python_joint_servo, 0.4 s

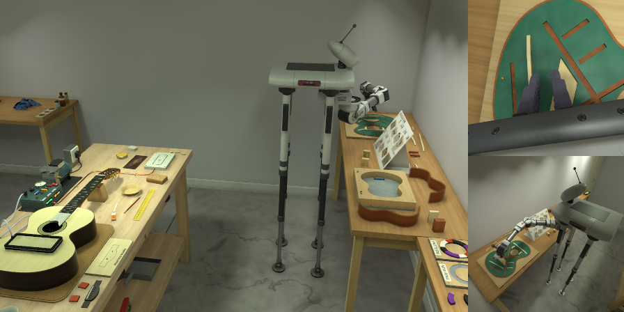R joints -44 100 -103 65 -104 80 89, 498 666 102, 44 19 -88, 39 -92 0, 18. Torso joints 686. Base. Camera -17 -2748 1256, -16 89 -43, 99 17 -1
arm.servo_j([-0.765, 1.738, -1.802, 1.142, -1.824, 1.400, 1.550])
arm.gripper.move(0.018)
torso.move(0.686)
base.move(0.000, 0.000, 0.000)

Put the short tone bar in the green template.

arm.servo_j([-0.436, 1.799, -1.716, 1.441, -1.773, 1.265, 1.250])
